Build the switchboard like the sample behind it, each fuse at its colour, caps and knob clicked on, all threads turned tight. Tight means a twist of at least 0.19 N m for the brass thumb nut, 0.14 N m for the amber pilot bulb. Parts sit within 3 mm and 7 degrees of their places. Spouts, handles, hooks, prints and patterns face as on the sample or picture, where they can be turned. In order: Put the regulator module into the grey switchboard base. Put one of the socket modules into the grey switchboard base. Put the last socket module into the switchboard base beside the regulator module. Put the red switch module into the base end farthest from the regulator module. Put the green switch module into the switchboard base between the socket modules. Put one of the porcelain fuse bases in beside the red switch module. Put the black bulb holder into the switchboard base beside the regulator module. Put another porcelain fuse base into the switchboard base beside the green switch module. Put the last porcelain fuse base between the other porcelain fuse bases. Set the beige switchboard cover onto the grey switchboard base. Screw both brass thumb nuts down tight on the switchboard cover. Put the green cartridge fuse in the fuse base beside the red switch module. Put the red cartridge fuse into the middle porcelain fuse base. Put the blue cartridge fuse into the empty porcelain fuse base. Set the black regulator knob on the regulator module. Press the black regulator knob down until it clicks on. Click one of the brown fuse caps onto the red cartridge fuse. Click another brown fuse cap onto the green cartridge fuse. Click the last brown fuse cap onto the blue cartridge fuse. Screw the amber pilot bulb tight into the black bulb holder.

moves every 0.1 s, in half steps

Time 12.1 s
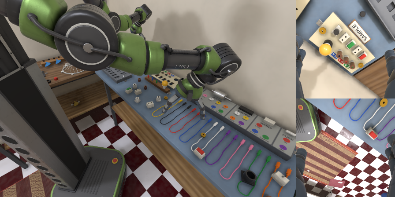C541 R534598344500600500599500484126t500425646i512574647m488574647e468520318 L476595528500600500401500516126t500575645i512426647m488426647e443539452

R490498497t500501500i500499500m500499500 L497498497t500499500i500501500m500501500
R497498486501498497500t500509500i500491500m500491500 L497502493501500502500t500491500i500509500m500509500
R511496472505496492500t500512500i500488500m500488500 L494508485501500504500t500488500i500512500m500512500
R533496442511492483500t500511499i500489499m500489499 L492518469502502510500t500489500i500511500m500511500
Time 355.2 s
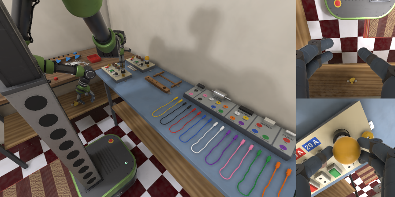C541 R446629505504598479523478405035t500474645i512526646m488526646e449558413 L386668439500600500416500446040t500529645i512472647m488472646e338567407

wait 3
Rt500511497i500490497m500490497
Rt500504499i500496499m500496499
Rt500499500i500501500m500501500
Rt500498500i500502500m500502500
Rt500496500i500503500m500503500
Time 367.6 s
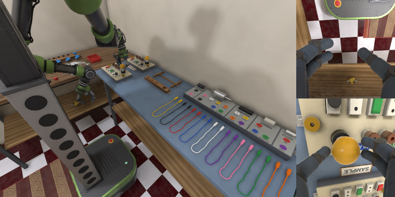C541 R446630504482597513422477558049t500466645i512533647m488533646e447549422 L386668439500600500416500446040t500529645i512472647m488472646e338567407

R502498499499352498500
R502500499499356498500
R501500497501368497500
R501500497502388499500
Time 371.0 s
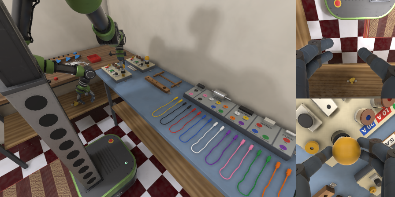C541 R446630504501598522503478598036t500473645i512526646m488527647e448546424 L386668439500600500416500446040t500529645i512472647m488472646e338567407

R495498493500648500500
R496498495501648502500
R496498495501648502500
R497498497501648502500
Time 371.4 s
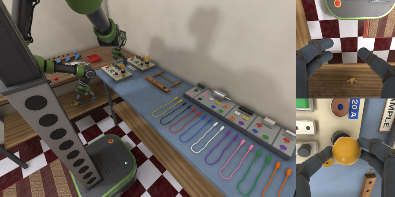C541 R446630504517597515571478567036t500473645i512526647m488527647e450549422 L386668439500600500416500446040t500529645i512472647m488472646e338567407

R497498497501648502500
R497498499501648502500
R497498499501646502500
R500500500500646500500
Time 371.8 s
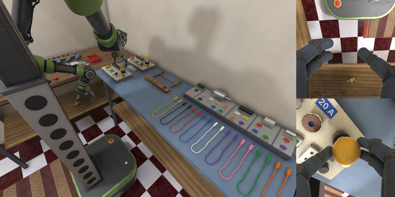C541 R445630505522597499597478496036t500473645i512526647m488527647e450554418 L386668439500600500416500446040t500529645i512472647m488472646e338567407

R500500500500646500500
R502500499502646499500
R502498499503644501500
R501498497503632501500
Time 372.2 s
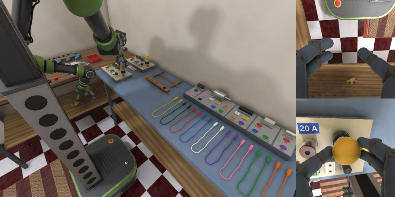C541 R446631505515597483566477428036t500473645i512526647m488527647e450557415 L386668439500600500416500446040t500529645i512472647m488472646e338567407

R501498497503612501500
R499498498502576499500
hold
R499498496m500487496
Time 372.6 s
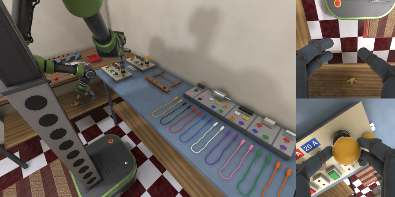C541 R446631505505598479524478405036t500473645i512526647m488527647e449558413 L386668439500600500416500446040t500529645i512472647m488472646e338567407

R499498496500506500500
hold
hold
hold
Rt500512497i500491498m500490497
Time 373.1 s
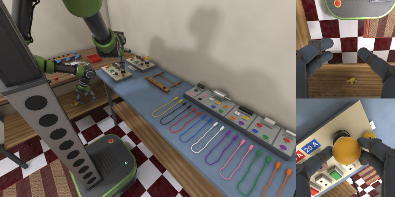C541 R446631505505598479521478405037t500473645i512527647m488528646e449558413 L386668439500600500416500446040t500529645i512472647m488472646e338567407

Rt500504499i500497499m500496499
Rt500499500i500501500m500501500
Rt500498500i500502500m500502500
Rt500497500i500503500m500503500
Rt500496500i500504500m500504500
Rt500496500i500505500
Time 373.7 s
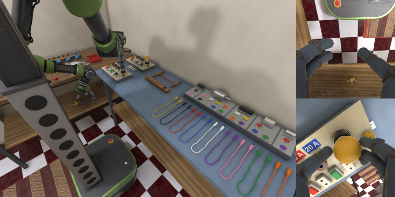C541 R446630505505598479521478405045t500469645i512531647m488531647e449558413 L386668439500600500416500446040t500529645i512472647m488472646e338567407

Rt500497500i500503500
hold
Rt500498501
hold
Rt500499500
R500500494500494500500
R498500494500470500500
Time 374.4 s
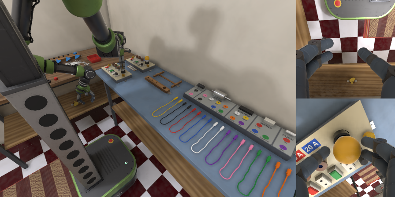C541 R446630505505598479523478405050t500466645i512533647m488533647e449558413 L386668439500600500416500446040t500529645i512472647m488472646e338567407

R497500493500440500500
R497500493500406500500
R497498493500380500500
R495498493501364502500
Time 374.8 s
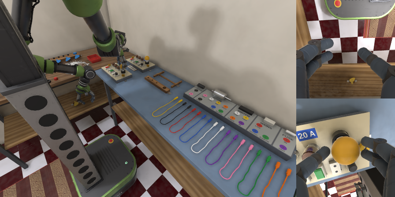C541 R446631504515597483564477427050t500466645i512533647m488533647e450558414 L386668439500600500416500446040t500529645i512472647m488472646e338567407

R495498493501356502500
R495498491501354502500
R496498491501352502500
R496496489501352502500
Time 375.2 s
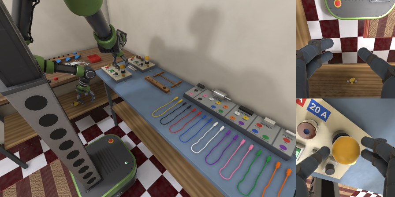C541 R446630504523597498597477494050t500466645i512533647m488533647e450554417 L386668439500600500416500446040t500529645i512472647m488472646e338567407

R498498488501352502500
R499498487499354503500
R502498489499354503500
R502496489498354501500
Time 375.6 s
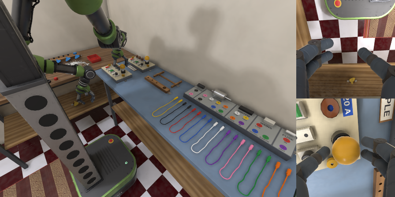C541 R446631504517597515573478565050t500466645i512533647m488533647e450550421 L386668439500600500416500446040t500529645i512472647m488472646e338567407

R501496487498352501500
R501496487498352501500
R503496486498354501500
R505496490498354501500
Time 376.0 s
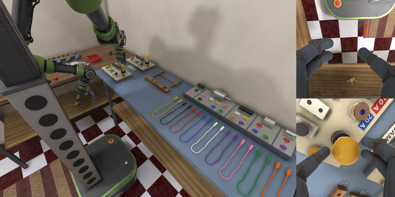C541 R446630504501598522505478597050t500466645i512533647m488533647e448546424 L386668439500600500416500446040t500529645i512472647m488472646e338567407

R505496490500354500500
R503496492500352500500
R503498492500352500500
R502498495499352498500
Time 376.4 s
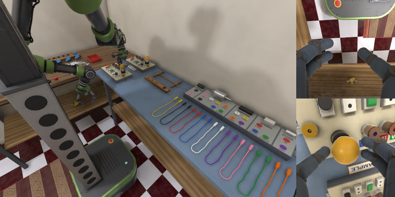C541 R446630504484597516434477572050t500466645i512533647m488533647e447548423 L386668439500600500416500446040t500529645i512472647m488472646e338567407

R503500497499352498500
R502500499499352498500
R502498499502356499500
R501500497501368497500
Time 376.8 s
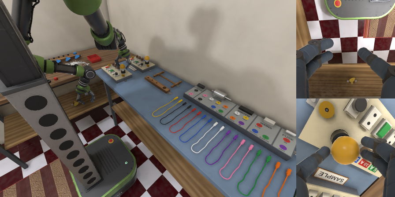C541 R446630505477597501403477504050t500466645i512533647m488533647e446551420 L386668439500600500416500446040t500529645i512472647m488472646e338567407

R501498497502388499500
R500500496501424497500
hold
hold
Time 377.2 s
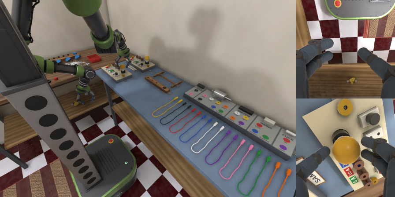C541 R447630505480598492409478465050t500466645i512533647m488533647e446555417 L386668439500600500416500446040t500529645i512472647m488472646e338567407

hold
hold
R500498496
Rt500504500i500496500m500496500
Rt500505500i500495500m500495500
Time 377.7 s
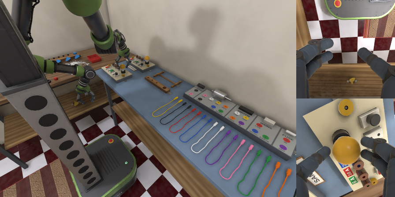C541 R447630505480598492409479464046t500467645i512531647m488531647e446555416 L386668439500600500416500446040t500529645i512472647m488472646e338567407

Ri500495500m500495500
Rt500505500i500495500m500495500
Rt500502500i500498500m500499500
Rt500506499i500495499m500495499
Rt500512496i500490497m500491497
Rt500516495i500487496m500488496
Rm500489497
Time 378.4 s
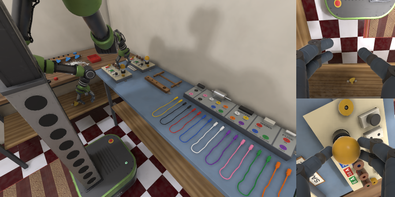C541 R447631505480598492409478464036t500473645i512527646m488526646e447555416 L386668439500600500416500446040t500529645i512472647m488472646e338567407

Rt500515496i500487497m500488497
R500498494500504500500
R500498494500526500500
R501498491500556500500
R500498489500592500500
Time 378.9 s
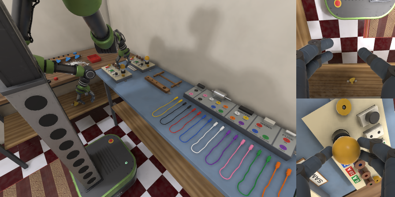C541 R447631505479598494406478474036t500473645i512526646m488526646e446554417 L386668439500600500416500446040t500529645i512472647m488472646e338567407

R499498487500616500500
R499498487500632500500
R499498487500638500500
R497498486500640500500
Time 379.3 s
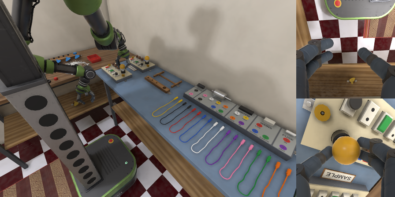C541 R446631504480598508410478537036t500473645i512526646m488526646e446551420 L386668439500600500416500446040t500529645i512472647m488472646e338567407

R497498486500642500500
R497498486498642501500
R495496487498642501500
R495496487498640501500
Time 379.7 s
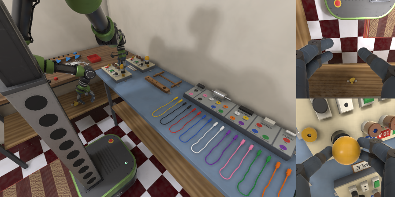C541 R446631504491598520460478589036t500473645i512526647m488526646e447546424 L386668439500600500416500446040t500529645i512472647m488472646e338567407

R494496490500640500500
R494496490500642500500
R495498491500642500500
R495498493500642500500
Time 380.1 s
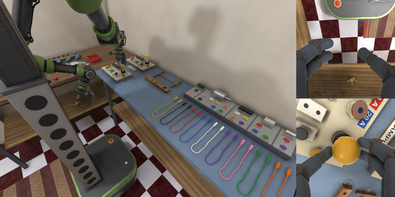C541 R446631504508598521532478592036t500473645i512526647m488526646e449546424 L386668439500600500416500446040t500529645i512472647m488472646e338567407

R494498496501642502500
R495498498501642502500
R497498497501642502500
R497498499500642500500
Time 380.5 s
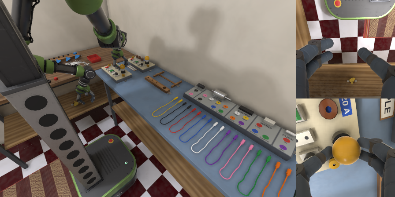C541 R446631504520598510587478545036t500473645i512526647m488526646e450550421 L386668439500600500416500446040t500529645i512472647m488472646e338567407

R497498499500640500500
R498498501502628499500
R497498499503608501500
R499500496503574501500
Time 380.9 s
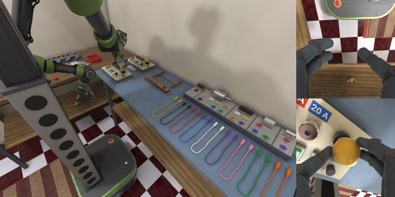C541 R445631505522597495595478478035t500474645i512525646m488527647e450554418 L386668439500600500416500446040t500529645i512472647m488472646e338567407

Rm500485496
R498502490500518500500
Rt500513496i500491497m500485496
hold
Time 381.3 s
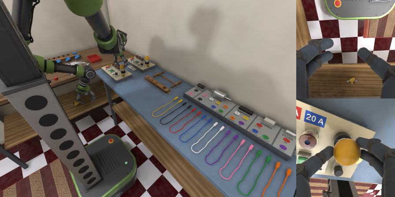C541 R446631506520598492590479462035t500474645i512524646m488528647e450555416 L386668439500600500416500446040t500529645i512472647m488472646e338567407

hold
Rt500509497i500494498m500489497
Rt500503499i500498499m500496499
Rt500499500i500501500m500501500
Rt500498500i500502500m500502500
Rt500497500i500503500m500503500
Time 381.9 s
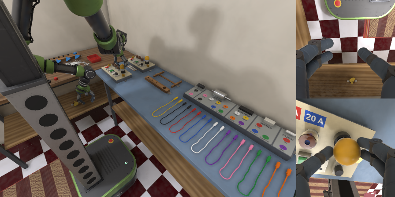C541 R445631505520598492589479461039t500472645i512526646m488530647e450555416 L386668439500600500416500446040t500529645i512472647m488472646e338567407

Rt500496500i500503500m500504500
Rt500488501i500513500m500511500
R500500494t500486501i500518500m500512500
Ri500514500m500509500
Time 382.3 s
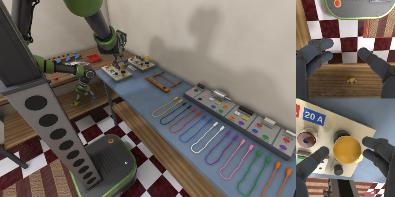C541 R445631505520598491590478461060t500462645i512538646m488539647e450556416 L386668439500600500416500446040t500529645i512472647m488472646e338567407

Ri500506500
Ri500500501
Ri500499500
Ri500499500
hold
R500496494
R500480494
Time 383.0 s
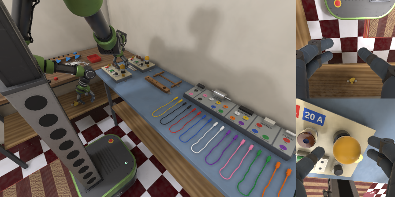C541 R445631505520598491590478461069t500456646i512543647m488543647e450556416 L386668439500600500416500446040t500529645i512472647m488472646e338567407

R496460489
R485434472
R471414447
R456402421
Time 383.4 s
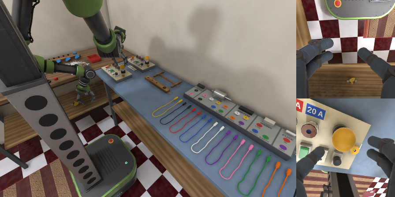C541 R444623502520598491590479461069t500456646i512543647m488543647e450560412 L386668439500600500416500446040t500529645i512472647m488472646e338567407

R448398404
R452414409
R460434425
R475462452
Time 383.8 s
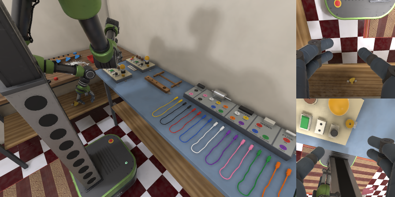C541 R436608489520598492590479461069t500456646i512543647m488543647e447568401 L386668439500600500416500446040t500529645i512472647m488472646e338567407

hold
R496494489
hold
hold
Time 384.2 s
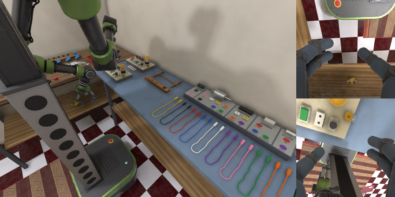C541 R435606486520598491590478461069t500456646i512543647m488543647e446569399 L386668439500600500416500446040t500529645i512472647m488472646e338567407

hold
hold
hold
hold
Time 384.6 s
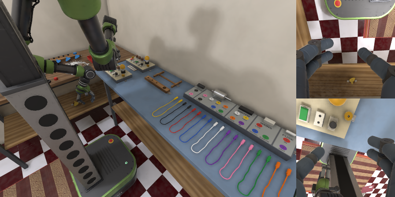C541 R435606486520598491590478461069t500456646i512543647m488543647e446568399 L386668439500600500416500446040t500529645i512472647m488472646e338567407

hold
hold
hold
hold
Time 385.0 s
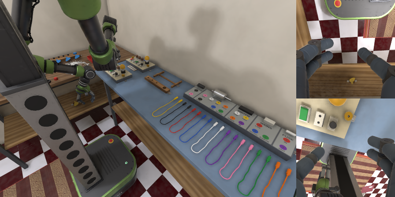C541 R435606486520598491590478461069t500456646i512543647m488543647e446568399 L386668439500600500416500446040t500529645i512472647m488472646e338567407

done
